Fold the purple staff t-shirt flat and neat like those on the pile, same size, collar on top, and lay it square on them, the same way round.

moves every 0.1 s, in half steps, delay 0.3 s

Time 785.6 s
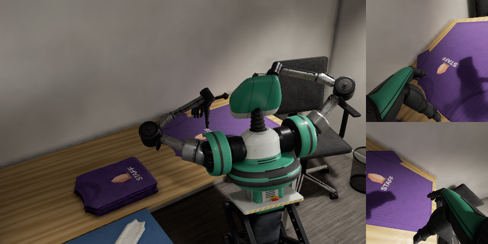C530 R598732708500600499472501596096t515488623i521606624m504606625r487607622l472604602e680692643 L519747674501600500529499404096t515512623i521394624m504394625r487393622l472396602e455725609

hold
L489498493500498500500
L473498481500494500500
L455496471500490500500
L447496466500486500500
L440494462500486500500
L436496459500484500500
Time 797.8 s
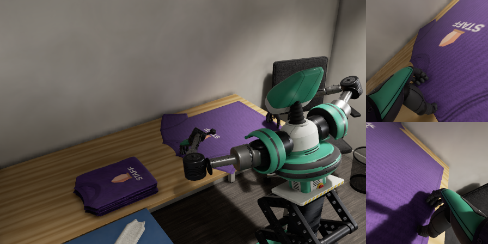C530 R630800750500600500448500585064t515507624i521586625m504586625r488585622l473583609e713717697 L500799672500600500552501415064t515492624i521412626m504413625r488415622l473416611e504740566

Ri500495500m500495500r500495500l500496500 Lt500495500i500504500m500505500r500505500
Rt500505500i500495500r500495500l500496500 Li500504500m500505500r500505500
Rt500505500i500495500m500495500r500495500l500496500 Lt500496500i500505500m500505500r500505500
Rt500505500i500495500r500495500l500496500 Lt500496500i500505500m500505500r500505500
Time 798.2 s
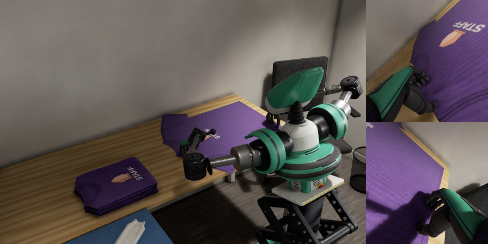C530 R630800750500600500448500585055t515511624i521581625m504581625r488579622l473578609e713716697 L500799672500600500552501415056t515488624i521416626m504418625r488421622l473414610e504740566

Rt500505500m500496500r500495500l500495500 Lt500496500i500505500m500505500r500505500
Rt500505500i500495500m500496500r500495500l500495500 Lt500496500i500505500m500505500r500505500
Rt500505500m500496500r500495500l500495500 Lt500496500i500505500m500505500r500505500
Rt501506500i500495500m500496500r500495500l500495500 Lt500496500i500505500m500505500r500505500
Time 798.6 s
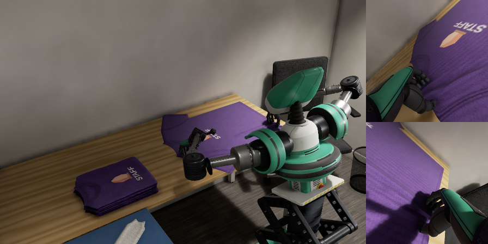C530 R630800750500600500448500585048t515513624i521576625m504576625r488573622l472573609e713716697 L500799672500600500552501415048t515484624i521421626m504422625r488427622l472410609e504740566

Ri500495500m500496500r500495500l500495500 Lt499496500i500506500m500505500r500505500
Rt500506500i500495500m500496500r500495500l500495500 Lt499496500i500506500m500505500r500505500
Ri500495500m500496500r500495500l500494500 Lt499496500i500506500m500505500r500505500
Rt500506500i500495500m500496500r500495500l500494500 Lt500495500i500506500m500505500r500505500
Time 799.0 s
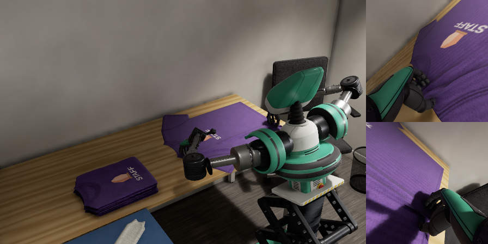C530 R630800750500600500448500585040t515517624i521571625m504572625r488566622l472567609e713716697 L500799672500600500552501415039t516481624i521426626m504427625r488433622l472410609e504740566

Rt500506500i500495500m500496500r500495500l500494500 Lt500495500i500506500m500505500r500505500
Rt500506500i500495500m500496501r500495500l500494500 Lt500495500i500506500m500506500r500505500
Rt500506500i500494500m500496501r500495500l500494500 L500506500t500495500i500507500m500506500r500505500
Rt500507500i500494500m500495500r500495500l501494500 Lt500495500i500507500m500506500r500505500
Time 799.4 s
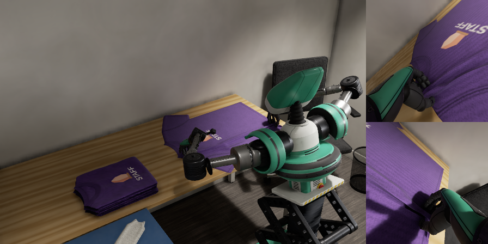C530 R630800750500600500448500585031t515520624i521566626m504567625r488560622l472559609e713716697 L500799672500600501552501415029t515477625i521432626m504433626r488440622l472410609e504740566

Rt500507500i500494500m500494500r500494500l501494500 Lt499495500i500507500m500506500r500505500
Rt500507500i500493500m500494500r500494500 Lt499495499i500508499m500506499r500505500
Rt500508500i500493500m500495500r500494500 Lt499494499i500508499m500506499r500505500
Rt500508499i500493499m500494499 Li500507499m500506499r500505500
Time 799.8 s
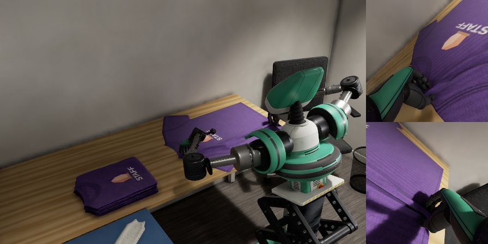C530 R630800750500600500448500585021t515526625i521561626m504562625r488554622l472552610e713716697 L500799672500600501552501415017t516472625i521439626m504440626r488446622l472410609e504740566

Rt500508500i500492499m500494500 Lt500496500i500506499m500505500
Rt500504499i500492498m500494499 Lt500496500i500506499m500505500
Ri500496499m500495500 Lt500495500i500501500m500505500
Ri499499500m500494500 Lt499498499m500506499
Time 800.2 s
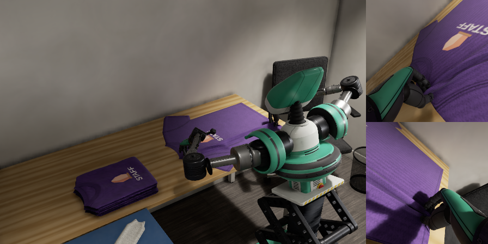C530 R630800750500600500448500585009t515531625i521554626m504556625r488548622l473549610e713716697 L500799672500600501552501415007t515468624i521446626m504446625r488451622l472410609e504740566

Lt501484495i499510497m500504498
Rt501513497i499494498m500498498 Lt503470488i498518493m500508495l500501500
Rt503527491i499486494m501495496 Lt504460480i498523489m501510493l500502501
Rt505539482i498479490m501492494 Lt504460480m501511494
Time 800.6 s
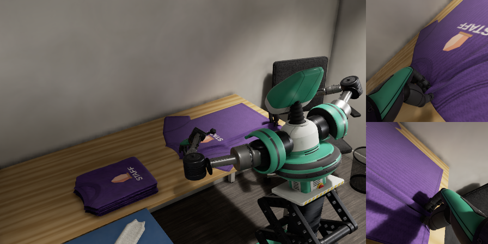C530 R630800750500600500448500585005t515531625i521552626m504550626r488547622l473549610e713716697 L500799672500600500552501415005t515468625i521447626m504450626r488452622l472410609e504740566

Rt505541480i497478489m501490494 Lt504459480l500502501
Ri497478489 Ll500501500
Li497523489
Rm500488494 Ll500499500
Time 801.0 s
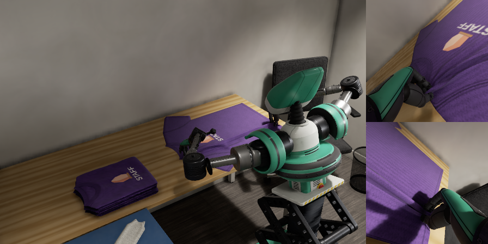C530 R630800750500600500448500585003t515534625i522551626m504552625r488547622l473549610e713716697 L501799672500600500552500415002t515466625i521449626m503450625r488452622l472411609e504740566

Ll500497499
Rt505539480i497477489 Lm503512494
R503508501t505539480m503488494
Lt504460480
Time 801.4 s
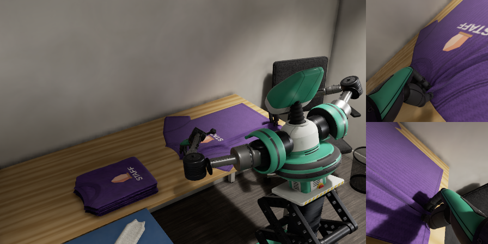C530 R630800750500600500448500585002t515535624i521551626m502552625r488547622l473549610e713716697 L501799672500600500552500414002t515466625i522449626m502450625r488452622l472414610e504740566

Rt505540480
hold
hold
Ri496476488m504488494
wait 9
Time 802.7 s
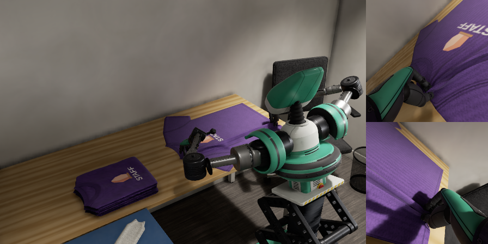C530 R630800750500600500448500585001t515535625i522551626m502550625r488547622l473549610e713717697 L501799672500600500552500415002t517466625i522449626m508450626r488453622l472413610e504740566

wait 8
R501500502 L498496501
R499490503 L499486503
R498478504 L496476505
R499468505 L497468507
R497462507 L495464508
R495460510 L493462509
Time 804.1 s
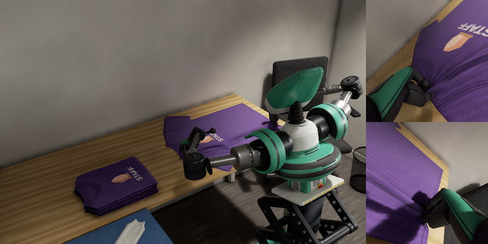C530 R630799750500600500448500585000t516536625i522551626m502550625r488547622l473549610e714716696 L500797672500600500552500415002t517466625i522449626m508450626r488453622l472413610e504740566

R492460514501500502500 L492458514
R490458518 L490458518503498501500
R487456522503500501500 L487456522
R485452525503500501500 L484454524504500502500
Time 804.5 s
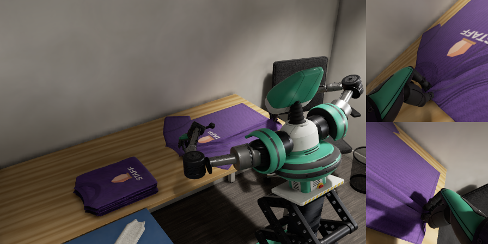C530 R629792752500600500448500585000t516536625i522551626m502550625r488547622l473549610e714714695 L499790674500600500552500415002t517466625i522449626m508450626r488453622l472413610e504738567

R482452529504500502500 L482452529504500502500
R480452533505500504500 L480452533505500504500e496484528
R479452536507500503500 L478450537505500504500
R478450537507500503500 L476450538505500504500
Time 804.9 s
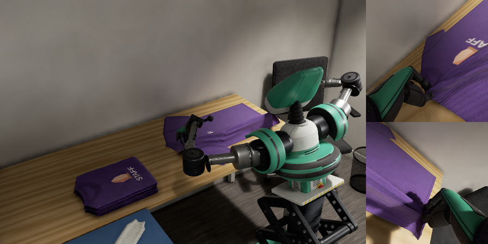C530 R626782757499600501448498585000t516536625i522551626m502550625r488547622l473549610e712710695 L497781678499600502552503415002t517466625i522449626m508450626r488453622l472413610e503737570

R476450538 L478452537504500502500
R477450539505500504500 L478452537505500504500
R479452538505500504500 L476450538505500504500
R479452536505500504500 L478450537505500504500
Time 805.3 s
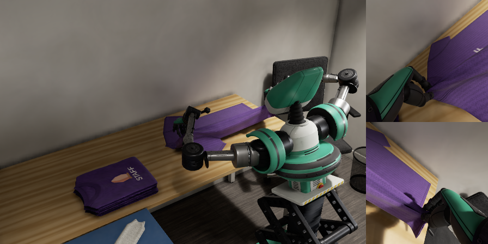C530 R622773764497600505448494585000t516536625i522551626m502550625r488547622l473549610e707706696 L492771686497600505552506415002t517466625i522449626m508450626r488453622l472413610e502734576

R479450536505500501500 L478452537504500502500
R479452536505500501500t505540480 L478454537504500502500
R478454537 L478454537504500502500
R478456537504500502500 L478456534504500502500
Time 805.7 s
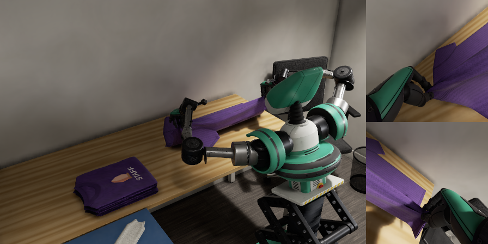C530 R617763772494600508448490585000t516536625i522551626m502550625r488547622l473549610e702703698 L488761693495600508552510415002t517466625i522449626m509450626r488453622l472413610e502732584

R479458536504500502500 L478458534504498502500
R481458535504500502500 L478460534504498502500e508480533
R480462533504500502500 L480462533504500502500
R482466532504500502500 L481464530504500502500
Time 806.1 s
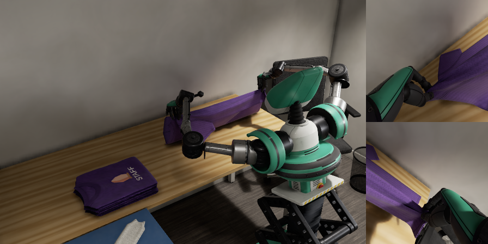C530 R612754779493599510448488585000t516537625i522552626m502550625r488547622l473549610e695701700 L483752701494599510552512415002t517466625i522449626m509450626r488453622l472413610e503730592

R482466529504500502500 L482468529504500502500
R484470528504500502500 L483470526504500502500
R485472525 L485474525504500502500
R486476523503500501500 L486476523
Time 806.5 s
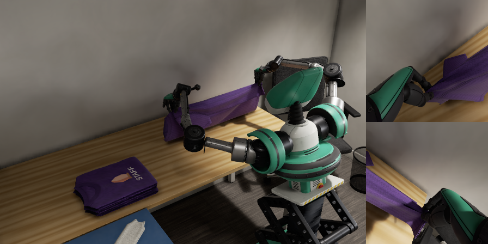C530 R609747786492599512448485584000t516537625i522552626m502550625r488547622l473549610e689700702 L479745708492599513552515416002t517466625i522449626m509449626r488453622l472413610e505726599

R488480519 L488480519
R490484515503500501500 L492482514501500502500
R496490509 L495488508
R499494503
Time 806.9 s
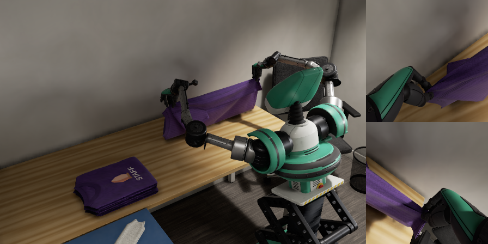C530 R605742791491599514448484584000t516537625i522552626m502550625r488547622l473549610e683700704 L476740713492599514551517416002t517466625i522449626m509449626r488453622l472413610e507724605

hold
hold
hold
hold
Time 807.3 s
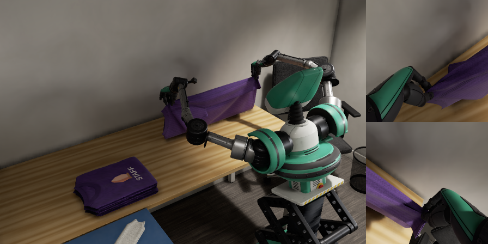C530 R604740793491599514448483584000t516537625i522552626m502550625r488547622l473549610e680700704 L475738714491599515551517416002t517466625i522449626m509449626r488453622l472413610e508723608

hold
L499498498
hold
hold
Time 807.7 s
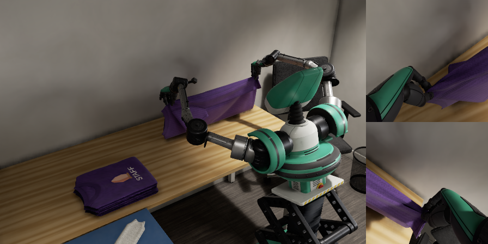C530 R604740793491599515448483584000t516537625i522552626m502550625r488547622l473549610e680700704 L475738714491598515551517416002t517466625i522449626m509449626r488453622l472413610e508723608

hold
hold
hold
hold
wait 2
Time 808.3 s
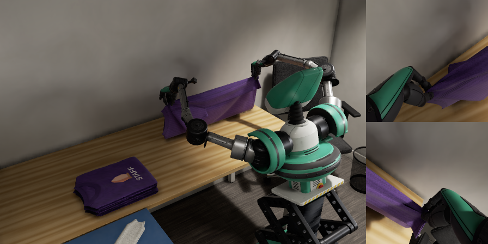C530 R604740793491599515448483584000t516537625i522552626m502550625r488547622l473549610e680700704 L475738714491598515551517416002t517466625i522449626m509449626r488453622l472413610e508723608

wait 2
R500490500502500503500 L500488500503500501500
R501480502505500504500 L500480500505500504500
R500472500508500505500 L500472500508500505500
R502474499508500505500 L502476499508500505500
R502484496508502505500 L501484497508500505500
R504496495509502504500 L501496495509500507500
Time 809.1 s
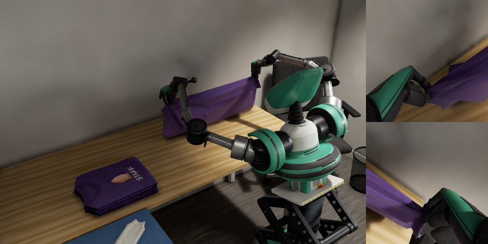C530 R604738793489598516448481584000t516537625i522552626m502550625r488547622l473549610e681700704 L475736715490598516551519416002t517466625i522449626m509449626r488453622l472413610e508723608

R509506488510500505500 L506506487510500505500
R514512480511500507500 L511514479510500505500
R518520471510500508500 L518520471510500505500
R522526466509500507500 L522526466510500505500e486516441
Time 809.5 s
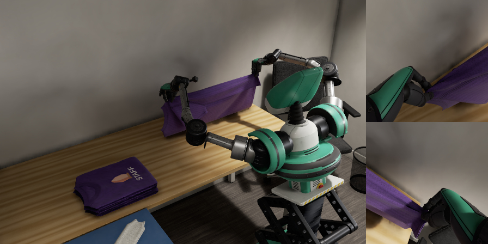C530 R604735793487597522450475583000t516537625i522553626m502550625r488547622l473549610e683699703 L475733714486597522550526418002t517466625i522449626m509449626r488453622l472413610e507723605

R522532463508498505500 L523530465510500505500e488518437
R522532463508498505500 L523530465509502504500e491518442
R520534467505500504500 L520534467507502503500e494518455
R518532471505500504500 L518532471504500502500e497516455
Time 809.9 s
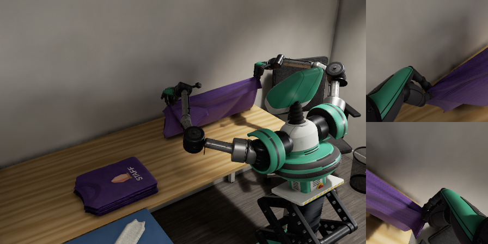C530 R607739789482594529451466581000t516538625i523553626m502550625r488547622l473549610e692698699 L477737710482594529549534420002t517466625i522449626m509449626r488453622l472413610e504727595

R518536471504500502500 L518534471504500502500e498514462
R518538471504500502500 L519538473504500502500e499514463
R518538471504500502500 L519538473504500502500
R517540474504500502500 L518540471504500502500
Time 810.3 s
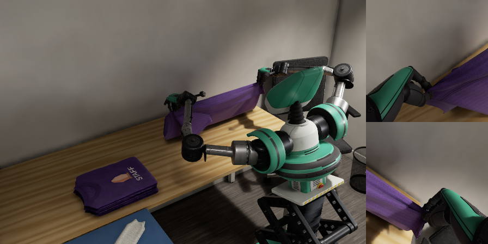C530 R611745782479592533452461579000t516538625i523553626m502550626r488547622l473549610e701700697 L481743703479592534548539422002t517465625i522448626m509449626r488453622l472413610e502730585

R517542474504500502500 L516540472504502502500
R516544472504500502500 L516542472504502502500
R516544472 L517542474504500502500
R516544472503500501500 L519544473504500502500
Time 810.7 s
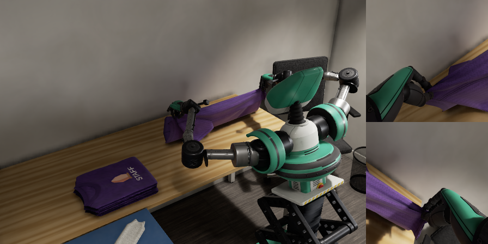C530 R614753777478590536453457577000t516538625i523553626m502550626r488547622l473549610e708706696 L485751698478591536548542423002t517465625i522448626m509449626r488453622l472413610e502733577

R518544471503500501500 L519544473
R518544471 L518544471503500501500
R518544471501500502500 L518542471
R518542471 L519542470
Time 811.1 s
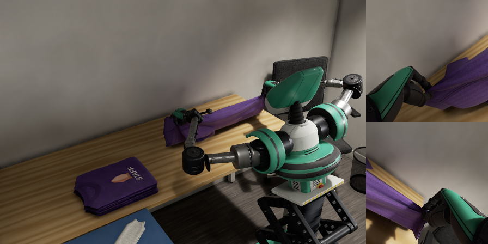C530 R618762771477589538454455576000t516538625i523553626m502550626r488547622l473549610e715714695 L488760693476589539546546424002t517465625i522448626m509449627r488453622l472413610e503736570

R519540470501498502500 L518540468
R519538470 L520538467
R520536467 L520536467
R520534467 L520536467
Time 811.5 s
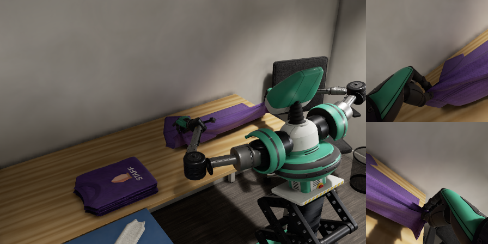C530 R621771765476589540454454576000t516538625i523553626m502550626r488547622l473549610e720723692 L491769687475588540546547425002t517465625i522448626m509449627r488453622l472413610e504738564

R520534467 L520536467499502498500
R518532468497500499500 L520534467
R520532467496500498500 L520532467496500498500
R520530467496500498500 L520530467
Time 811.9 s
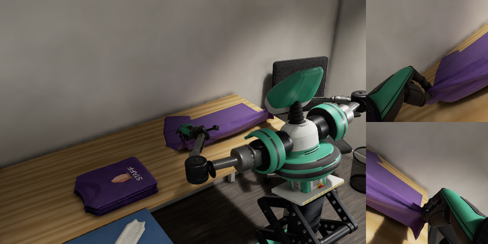C530 R625779759475588540454453575000t516538625i523553627m502550626r488547622l473549610e726735688 L495777680475588540546547425002t517465625i522448626m509449627r488453622l472413610e506739558

R520528467496500498500 L520528467496500498500
R518526468496500498500 L520528467496500498500
R518526468496500498500 L519526470495500496500
R518522471496500498500 L519522470
